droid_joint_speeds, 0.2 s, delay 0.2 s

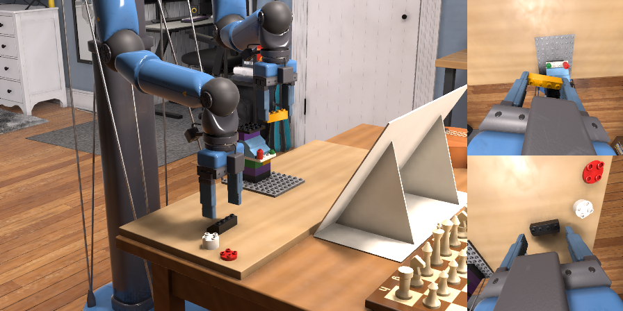R joints 7 3 83 0 -86 -10, 437 -262 70, 0 0 -100, 5 -100 0, 76. L joints -32 -1 109 0 -108 17, 362 34 190, 1 0 -100, -26 -96 0, 63. Torso joints 794. Base. Camera 1198 -1174 561, -59 74 -31, 78 62 -1

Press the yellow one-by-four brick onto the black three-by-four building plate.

[0.00, 0.00, 0.00, 0.00, 0.00, 0.00, 0.19, -0.15, -0.06, -0.09, 0.01, 0.16, 0.33, 0.44, 0.001, 0.000, 0.000, 0.00]
